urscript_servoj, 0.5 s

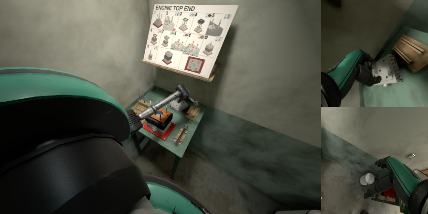R joints 18 73 28 112 78 -103 14, 378 -440 493, 0 0 -100, 100 0 0, 96, tips 15 -12 123, 21 106 124, 4 106 125, -13 107 122, -28 104 102. L joints 28 24 -18 74 -1 -58 13, 608 357 107, 7 37 -93, -99 -5 -9, 28, tips 15 -17 124, 15 -76 126, 6 -43 74, -10 -40 66, -22 -39 60. Torso joints 405. Base. Head 43 45. Camera 64 55 641, 51 48 -71, 68 -73 -1
servoj([0.3066, 1.2737, 0.4950, 1.9617, 1.3576, -1.7937, 0.2441]) # right
rq_move(0) # right
set_thumb([0.015, -0.012, 0.123]) # right
set_index([0.021, 0.106, 0.124]) # right
set_middle([0.004, 0.106, 0.125]) # right
set_ring([-0.013, 0.107, 0.122]) # right
set_little([-0.028, 0.104, 0.102]) # right
servoj([0.4929, 0.4248, -0.3202, 1.2930, -0.0092, -1.0191, 0.2300]) # left
rq_move(182) # left
set_thumb([0.015, -0.017, 0.124]) # left
set_index([0.015, -0.076, 0.126]) # left
set_middle([0.006, -0.043, 0.074]) # left
set_ring([-0.010, -0.040, 0.066]) # left
set_little([-0.022, -0.039, 0.060]) # left
set_torso([0.405])
set_base([0.000, 0.000, 0.0000])
set_head([0.7509, 0.7844])

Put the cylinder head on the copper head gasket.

servoj([0.3063, 1.2731, 0.4957, 1.9609, 1.3576, -1.7944, 0.2431]) # right
servoj([0.6804, 0.5147, -0.3163, 0.9444, 0.4832, -0.8429, -0.3459]) # left
rq_move(181) # left
set_thumb([0.015, -0.017, 0.125]) # left
set_index([0.015, -0.077, 0.125]) # left
set_ring([-0.010, -0.040, 0.067]) # left
set_little([-0.021, -0.039, 0.060]) # left
